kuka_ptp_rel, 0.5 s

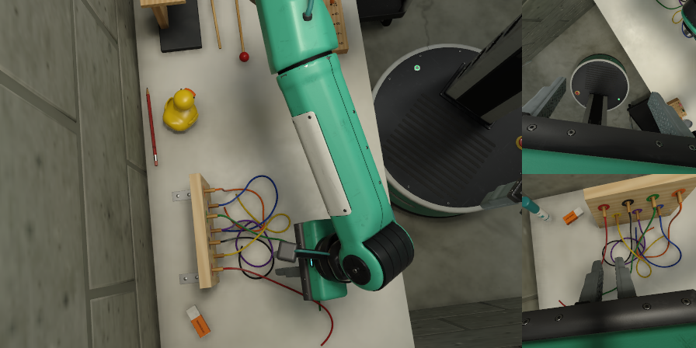R joints 96 28 -110 91 -115 84 -68, 705 -200 196, 38 -37 -85, -71 -71 0, 17. L joints 110 19 -86 100 -70 97 -97, 501 -2 424, 0 0 -100, 0 -100 0, 110. Torso joints 668. Camera 713 -233 964, -13 -11 -99, -62 79 -1

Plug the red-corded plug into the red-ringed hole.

R: PTP_REL {A1 0.31, A2 -0.03, A3 0.16, A4 0.51, A5 0.24, A6 0.47, A7 0.27}
